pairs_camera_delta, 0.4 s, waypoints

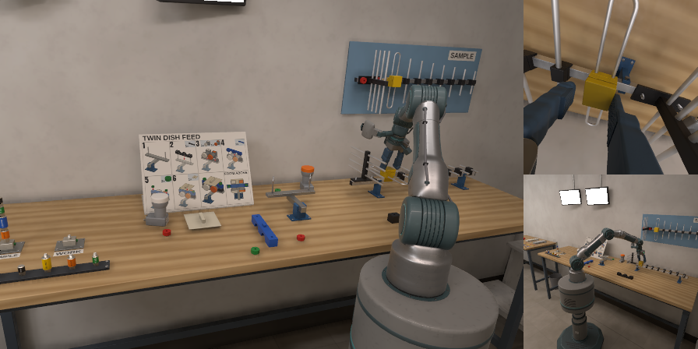R 536 -31 1719, -16 80 58, -94 5 -33, 55. Base. Camera 631, 5 -94 -33

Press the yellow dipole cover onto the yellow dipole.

position x=-1 y=-3 z=-3 rotation rx=+0.6 ry=+0.7 rz=-0.3 grip=-3 | base forward=+0 left=+0 turn_left=+0.0
